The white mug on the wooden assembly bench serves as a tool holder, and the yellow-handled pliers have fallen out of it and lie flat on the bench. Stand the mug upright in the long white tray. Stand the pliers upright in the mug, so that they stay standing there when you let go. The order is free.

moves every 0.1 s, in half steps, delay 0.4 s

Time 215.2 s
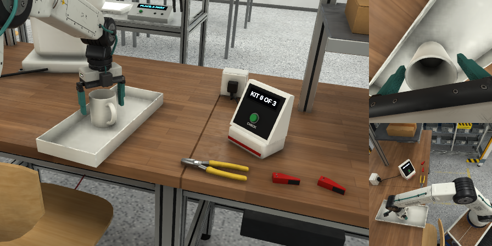C528 R445625501500600500581500558110

R551438466500490500500
R577476452500486500500
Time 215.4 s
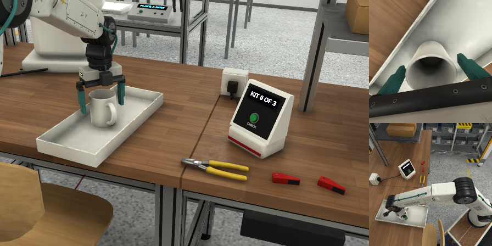C528 R445624501500600500581500558110

R587498444500482500500
R589506441500480500497
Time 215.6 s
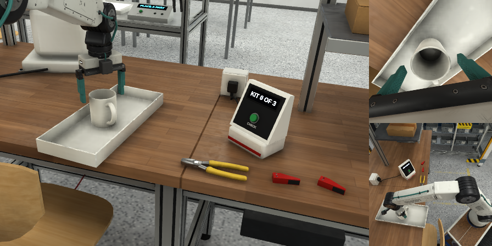C528 R446613501500600500581500558110

R591510441500480500500
R589510443500482498500
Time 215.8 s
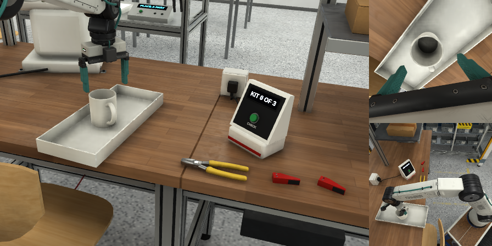C528 R451605497500600500579500561110

R589510443498482498500
R589510443498480498500
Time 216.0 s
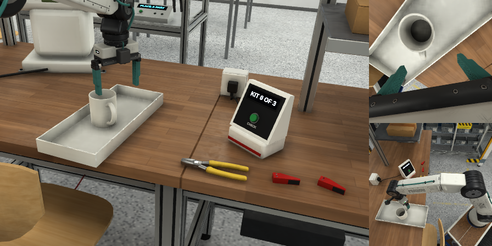C528 R461605491500600501575500567110

R589510441500480500491
R589510441500480500487
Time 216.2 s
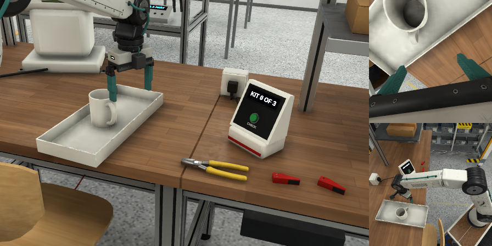C528 R468605486499600501571500571110

R591510443500480498500
R589512443500482498495
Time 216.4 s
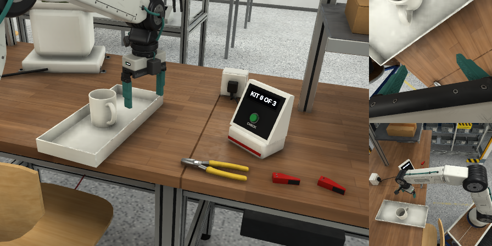C528 R478607480500600500565500576107

R589514443500482500500
R587520444500480500497
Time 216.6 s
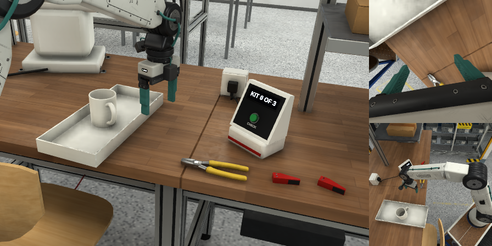C528 R491608472499600500558500582098

R586530446500480498500
R580538449500482498500
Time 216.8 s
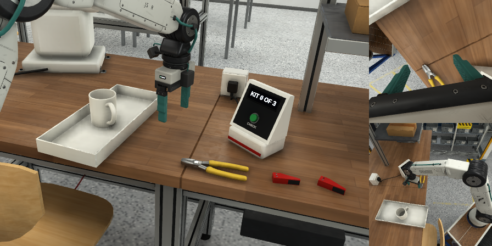C528 R501609466500600500551500586094

R571546455500484500500
R560546461500486500500
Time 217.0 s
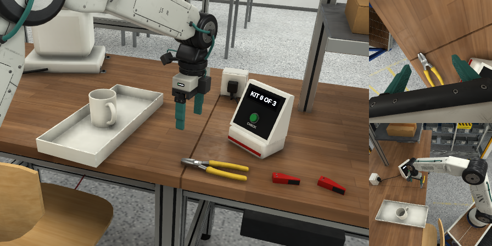C528 R511611459499600500545500589089

R547544469500490498500
R537538477
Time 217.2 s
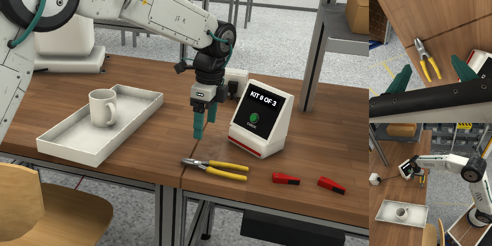C528 R521614453500600500537500593086

R520524486500498500500
hold
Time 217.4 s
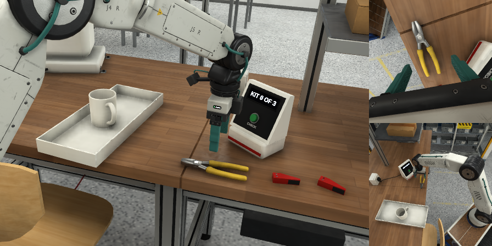C528 R529619448499600500531500595086

hold
hold
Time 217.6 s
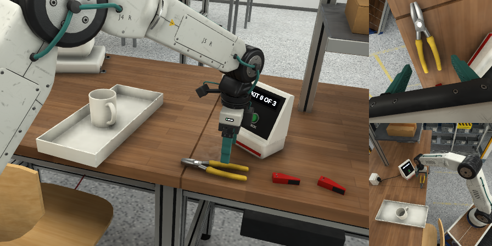C528 R534624444500600500527500596086

R490514502
R483528505
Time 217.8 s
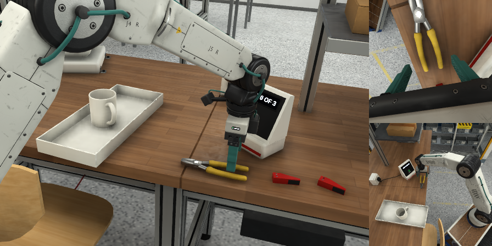C528 R537627443499600500527500596086

R483534505
R487534504
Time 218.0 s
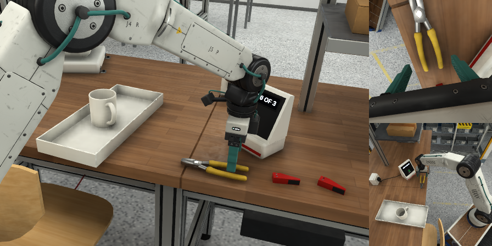C528 R537627443499600500526500596086

R492528501
R496520501
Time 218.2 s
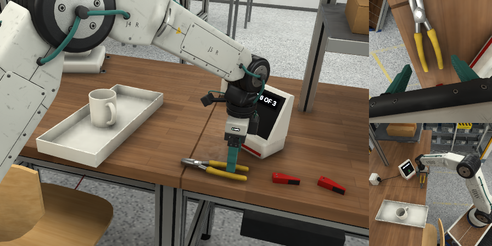C528 R537627443500600500526500596086

R500510500
hold
